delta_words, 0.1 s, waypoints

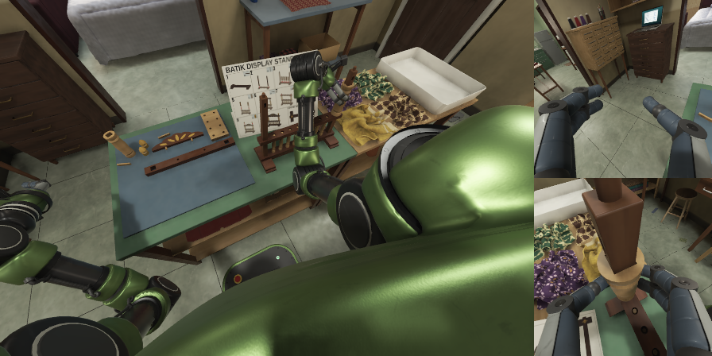R 286 442 603, 77 63 1, 2 -2 -100, 34, tips 0 -26 145, 12 25 146, -12 25 147. L -657 416 181, -89 28 37, 45 32 83, 55, tips 0 37 145, 12 -36 147, -12 -35 146. Base. Head -26 61. Camera 673, 0 88 48, 100 0 0

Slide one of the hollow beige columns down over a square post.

R right 1 down 3 tipaway 0 close 14t500520493i500483495m500482494 L right 0 tipaway 0 close 1t500501500i500500500m500500500 B500499500 E500500
